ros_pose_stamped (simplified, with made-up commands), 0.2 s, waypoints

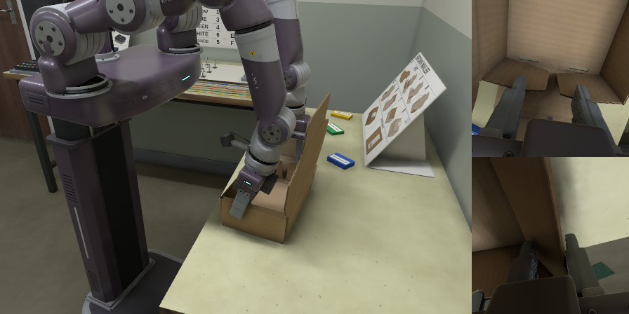R 395 -108 60, -31 -1 -95, 3 -100 0, 34. L 428 109 85, 1 1 -100, -100 -2 -1, 53. Base. Camera 659 -697 549, -37 79 -49, 90 43 1
right_pose: {position: {x: 0.3947, y: -0.1076, z: 0.0599}, orientation: {x: 0.988, y: 0.013, z: -0.156, w: 0.001}}
right_gripper: {position: 0.0340}
left_pose: {position: {x: 0.4280, y: 0.1087, z: 0.0852}, orientation: {x: -0.715, y: 0.699, z: -0.002, w: 0.008}}
left_gripper: {position: 0.0526}
base: {forward: 0.0000, left: 0.0000, turn_left: 0.000}

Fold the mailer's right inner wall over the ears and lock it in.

right_pose: {position: {x: 0.3884, y: -0.1089, z: 0.0423}, orientation: {x: 0.980, y: 0.012, z: -0.201, w: 0.004}}
right_gripper: {position: 0.0337}
left_pose: {position: {x: 0.4279, y: 0.1088, z: 0.0738}, orientation: {x: -0.715, y: 0.699, z: 0.000, w: 0.002}}
left_gripper: {position: 0.0540}
base: {forward: -0.0001, left: 0.0000, turn_left: 0.000}
